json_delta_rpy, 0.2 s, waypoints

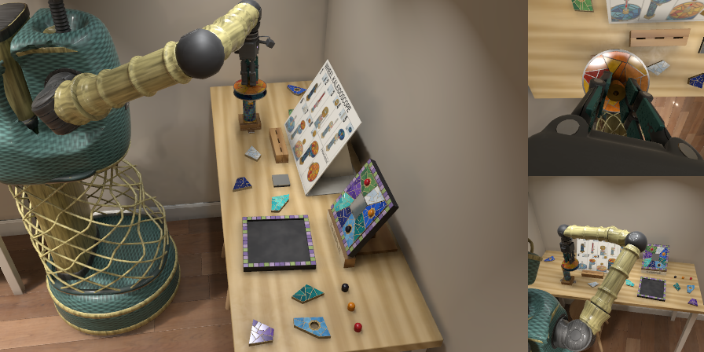R 624 70 1003, 0 1 -100, -22 -97 -1, 25. Camera 607 -1490 1808, 3 78 -62, 100 -4 0

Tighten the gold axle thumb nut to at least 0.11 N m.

{"arm": {"position": {"x": -0.1, "y": 0.7, "z": 0.9}, "rotation": {"roll": 0.5, "pitch": 0.2, "yaw": -26.0}, "grip": 0.00}}
